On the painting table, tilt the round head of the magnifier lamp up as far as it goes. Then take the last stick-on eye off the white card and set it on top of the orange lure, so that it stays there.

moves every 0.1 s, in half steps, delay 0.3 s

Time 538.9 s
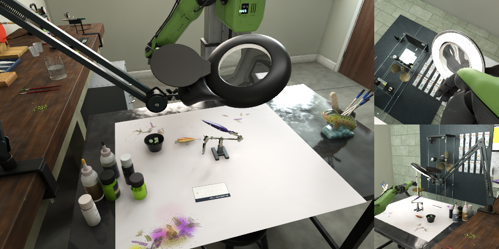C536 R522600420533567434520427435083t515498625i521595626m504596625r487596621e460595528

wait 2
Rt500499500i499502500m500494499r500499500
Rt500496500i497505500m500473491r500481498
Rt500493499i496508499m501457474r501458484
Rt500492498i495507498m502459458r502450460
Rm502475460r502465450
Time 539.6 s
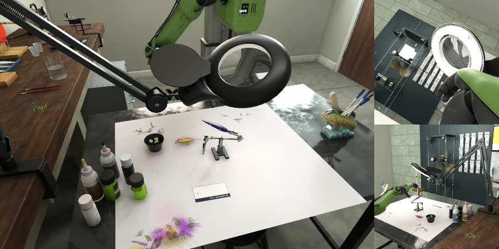C536 R522601420532568434520427434081t515496625i520598626m504586624r487592621e460595528

Rt500496499i498502499r502486462
hold
Rm500499497
Rt500504501i500498500
R489504485502504501500t500516501i500489501m500500499
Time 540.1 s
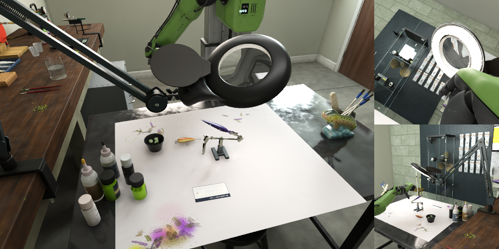C536 R522600420532568434520427434071t515488623i515603624m506544576r490540567e461595528

R474512464502510501500t500517499i500488501
R460520442503516502500t500514495i500491499
R447526426504520505500t500511489i500491490
R441532421504522505500t500511485i500489484
R441538421504522505500t501511488i501489484
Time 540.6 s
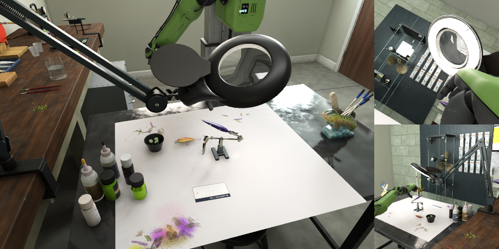C536 R516603412527569433516428432047t515505622i515591626m506543575r490540566e462597524

R443544422504522505500t501513493i501490491
R445548422505520506500t501510497i501490497
R448552421505520506500t501512499i501490499
R448556421507518505500t501507500i502488500
R451556421509518504500t501504500i502488500
